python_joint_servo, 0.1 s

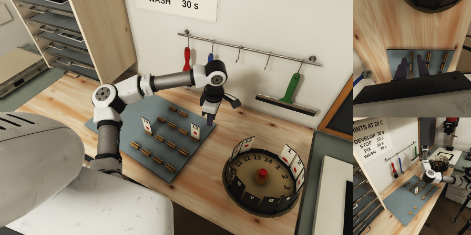R joints -31 105 77 100 73 100 22, 693 -177 197, 0 0 -100, -100 8 0, 26. Torso joints 646. Base. Camera 119 -261 844, 63 25 -74, 31 -95 -5
arm.servo_j([-0.542, 1.833, 1.338, 1.749, 1.271, 1.746, 0.382])
arm.gripper.move(0.026)
torso.move(0.646)
base.move(0.000, 0.000, 0.000)

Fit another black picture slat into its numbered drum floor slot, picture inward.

arm.servo_j([-0.634, 1.776, 1.341, 1.772, 1.324, 1.750, 0.663])
